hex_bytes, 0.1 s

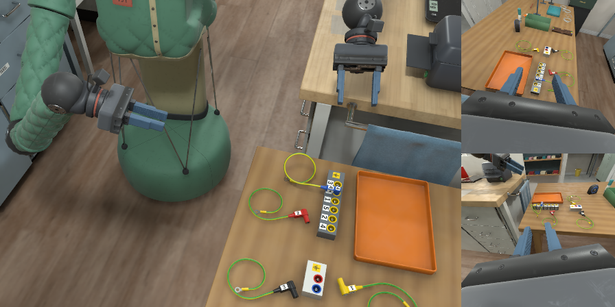R -156 668 643, 95 29 -11, -6 -16 -99, 28. L 274 639 677, -11 49 -87, -98 9 17, 60. Camera 868, 0 77 63, 100 0 0

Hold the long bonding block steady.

81281692B8147C6830BFB7AC8118847D47817FE741
